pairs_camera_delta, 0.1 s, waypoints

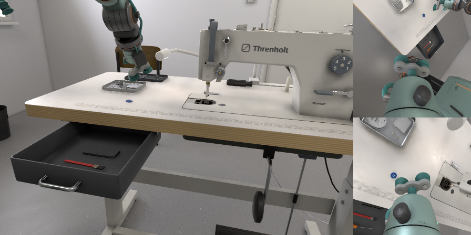R -110 -134 727, 14 59 79, 81 -53 25, 40. L -491 -312 682, 50 84 20, 33 3 -94, 40. Camera 996, 2 -93 -37

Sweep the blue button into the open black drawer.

R: position x=-7 y=+8 z=+38 rotation rx=-1.3 ry=-7.3 rz=-10.4 | L: position x=+0 y=+0 z=+0
